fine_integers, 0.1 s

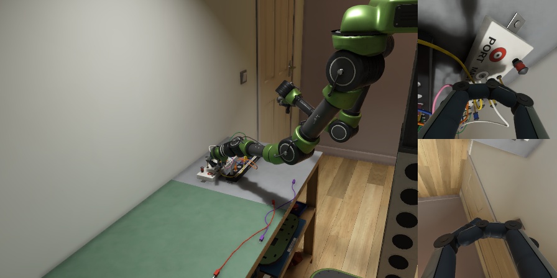R 532 -503 1064, 56 -65 -52, 83 48 28, 0, tips 0 -18 146, 12 -22 97, -12 20 146. L 736 -39 852, 49 -34 -80, 84 41 34, 0, tips 0 8 146, 12 21 97, -12 -12 144. Base. Camera -52 1223 1624, 50 -78 -39, -85 -52 -7
53237,-50288,106412,12061,17589,-3110,0,0,-1751,14590,1152,-2183,9748,-1151,1969,14638,73558,-3950,85176,14258,20557,71,0,0,783,14578,1151,2126,9727,-1152,-1167,14423,0,0,0

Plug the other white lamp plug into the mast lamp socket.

53310,-50299,106372,12062,17596,-3111,48,0,-1759,14586,1152,-2120,9696,-1151,2025,14663,73533,-3921,84740,14272,20581,77,0,0,-493,14005,1151,2138,9784,-1152,571,13562,-1,-21,-4
